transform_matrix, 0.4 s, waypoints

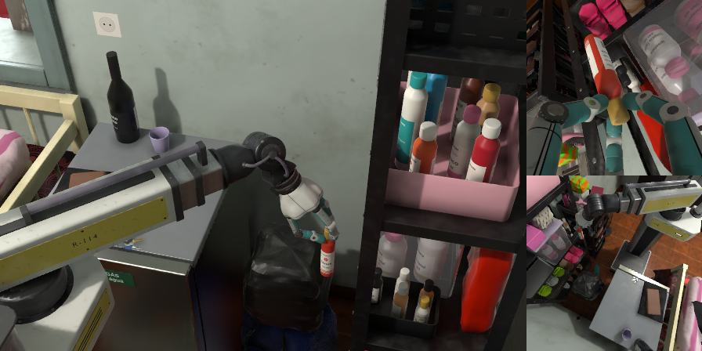R 389 -496 253, -1 -55 -83, 42 -76 50, 17, tips 0 -16 146, 16 9 146, -14 8 146. Camera -590 -638 1350, 70 20 -68, 25 -97 -3
matrix: 0.905 0.424 -0.013 0.389 0.347 -0.758 -0.552 -0.496 -0.245 0.495 -0.833 0.253; gripper: 0.017; thumb: 0.000 -0.016 0.146; index: 0.016 0.009 0.146; middle: -0.014 0.008 0.146

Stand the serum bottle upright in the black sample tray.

matrix: 0.967 0.168 -0.193 0.353 0.043 -0.850 -0.525 -0.611 -0.253 0.499 -0.829 0.253; gripper: 0.003; thumb: 0.001 -0.010 0.143; index: 0.005 0.002 0.140; middle: -0.007 0.007 0.144
